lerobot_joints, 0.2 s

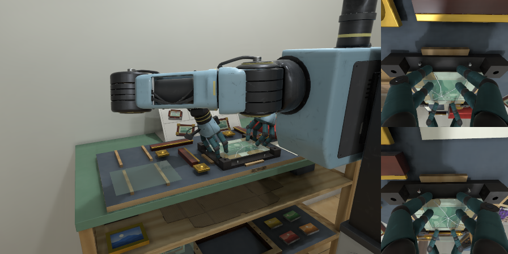R joints 103 42 -119 113 -77 46 61, 421 -64 53, 0 40 -91, -100 0 0, 43, tips 19 -30 131, 19 30 131, -19 30 131, -19 -30 131. L joints 87 56 -102 115 96 -58 -126, 421 118 53, 0 -40 -91, 100 0 0, 44, tips 19 30 131, 19 -30 131, -19 -30 131, -19 30 131. Torso joints 690. Base. Camera -309 548 416, 87 -38 -31, -41 -91 -2
{"right_j1.pos": 102.6, "right_j2.pos": 42.4, "right_j3.pos": -119.2, "right_j4.pos": 112.8, "right_j5.pos": -76.9, "right_j6.pos": 45.9, "right_j7.pos": 60.9, "right_grip.pos": 39, "right_thumb_x.pos": 18.9, "right_thumb_y.pos": -29.7, "right_thumb_z.pos": 131.2, "right_index_x.pos": 18.6, "right_index_y.pos": 29.8, "right_index_z.pos": 130.9, "right_middle_x.pos": -18.6, "right_middle_y.pos": 30.0, "right_middle_z.pos": 131.3, "right_ring_x.pos": -18.6, "right_ring_y.pos": -30.2, "right_ring_z.pos": 131.4, "left_j1.pos": 86.9, "left_j2.pos": 56.1, "left_j3.pos": -101.6, "left_j4.pos": 114.8, "left_j5.pos": 96.5, "left_j6.pos": -57.9, "left_j7.pos": -125.9, "left_grip.pos": 39, "left_thumb_x.pos": 18.9, "left_thumb_y.pos": 29.7, "left_thumb_z.pos": 130.8, "left_index_x.pos": 18.6, "left_index_y.pos": -30.0, "left_index_z.pos": 130.9, "left_middle_x.pos": -18.6, "left_middle_y.pos": -29.7, "left_middle_z.pos": 131.2, "left_ring_x.pos": -18.6, "left_ring_y.pos": 29.8, "left_ring_z.pos": 131.3, "t1.pos": 689.6, "forward.pos": 0.0, "left.pos": 0.0, "turn_left.pos": 0.0}

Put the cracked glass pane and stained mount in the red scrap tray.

{"right_j1.pos": 103.2, "right_j2.pos": 42.4, "right_j3.pos": -118.4, "right_j4.pos": 113.1, "right_j5.pos": -76.1, "right_j6.pos": 46.3, "right_j7.pos": 61.2, "right_grip.pos": 40, "right_thumb_x.pos": 17.9, "right_thumb_y.pos": -30.7, "right_thumb_z.pos": 131.2, "right_index_x.pos": 18.6, "right_index_y.pos": 29.9, "right_index_z.pos": 131.2, "right_middle_x.pos": -18.6, "right_middle_y.pos": 30.1, "right_middle_z.pos": 131.3, "right_ring_x.pos": -18.6, "right_ring_y.pos": -30.4, "right_ring_z.pos": 131.4, "left_j1.pos": 87.4, "left_j2.pos": 56.1, "left_j3.pos": -100.9, "left_j4.pos": 115.3, "left_j5.pos": 97.2, "left_j6.pos": -58.3, "left_j7.pos": -125.4, "left_grip.pos": 40, "left_thumb_x.pos": 17.9, "left_thumb_y.pos": 30.6, "left_thumb_z.pos": 131.7, "left_index_x.pos": 18.6, "left_index_y.pos": -30.3, "left_index_z.pos": 131.2, "left_middle_x.pos": -18.6, "left_middle_y.pos": -30.4, "left_middle_z.pos": 131.2, "left_ring_x.pos": -18.6, "left_ring_y.pos": 30.2, "left_ring_z.pos": 131.6, "t1.pos": 689.6, "forward.pos": -0.2, "left.pos": 0.0, "turn_left.pos": 0.0}
